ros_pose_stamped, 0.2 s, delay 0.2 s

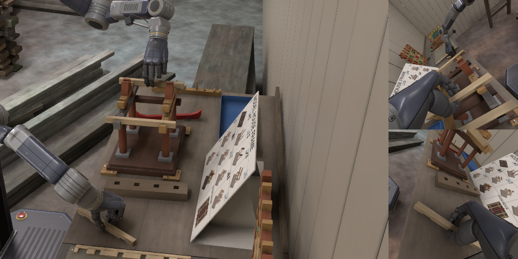R 479 -400 17, -1 0 -100, 51 86 0, 14, tips 15 32 125, 24 61 125, 6 61 125, -10 42 56, -22 42 51. L 522 65 232, 0 0 -100, -1 100 0, 16, tips 15 -31 124, 24 -61 126, 6 -62 125, -10 -40 65, -22 -39 59. Base. Camera 821 -1496 1026, -8 85 -52, 99 12 3
right_pose: {position: {x: 0.4794, y: -0.4005, z: 0.0171}, orientation: {x: -0.264, y: -0.965, z: 0.000, w: 0.003}}
right_gripper: {position: 0.0140}
right_thumb: {thumb_x: 0.0152, thumb_y: 0.0323, thumb_z: 0.1246}
right_index: {index_x: 0.0238, index_y: 0.0614, index_z: 0.1254}
right_middle: {middle_x: 0.0060, middle_y: 0.0613, middle_z: 0.1254}
right_ring: {ring_x: -0.0104, ring_y: 0.0423, ring_z: 0.0560}
right_little: {little_x: -0.0219, little_y: 0.0418, little_z: 0.0512}
left_pose: {position: {x: 0.5217, y: 0.0650, z: 0.2323}, orientation: {x: -0.004, y: 1.000, z: 0.000, w: 0.001}}
left_gripper: {position: 0.0157}
left_thumb: {thumb_x: 0.0150, thumb_y: -0.0309, thumb_z: 0.1242}
left_index: {index_x: 0.0239, index_y: -0.0608, index_z: 0.1256}
left_middle: {middle_x: 0.0063, middle_y: -0.0624, middle_z: 0.1249}
left_ring: {ring_x: -0.0099, ring_y: -0.0404, ring_z: 0.0655}
left_little: {little_x: -0.0216, little_y: -0.0393, little_z: 0.0591}
base: {forward: 0.0000, left: 0.0000, turn_left: 0.000}

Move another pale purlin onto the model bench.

right_pose: {position: {x: 0.4794, y: -0.4006, z: 0.0172}, orientation: {x: -0.263, y: -0.965, z: 0.000, w: 0.002}}
right_gripper: {position: 0.0270}
right_thumb: {thumb_x: 0.0152, thumb_y: 0.0262, thumb_z: 0.1246}
right_index: {index_x: 0.0238, index_y: 0.0675, index_z: 0.1254}
right_middle: {middle_x: 0.0060, middle_y: 0.0673, middle_z: 0.1255}
right_ring: {ring_x: -0.0103, ring_y: 0.0405, ring_z: 0.0622}
right_little: {little_x: -0.0215, little_y: 0.0407, little_z: 0.0553}
left_pose: {position: {x: 0.5218, y: 0.0645, z: 0.2322}, orientation: {x: -0.004, y: 1.000, z: 0.000, w: 0.001}}
left_gripper: {position: 0.0068}
left_thumb: {thumb_x: 0.0155, thumb_y: -0.0346, thumb_z: 0.1233}
left_index: {index_x: 0.0234, index_y: -0.0569, index_z: 0.1249}
left_middle: {middle_x: 0.0063, middle_y: -0.0592, middle_z: 0.1246}
left_ring: {ring_x: -0.0099, ring_y: -0.0409, ring_z: 0.0658}
left_little: {little_x: -0.0214, little_y: -0.0393, little_z: 0.0591}
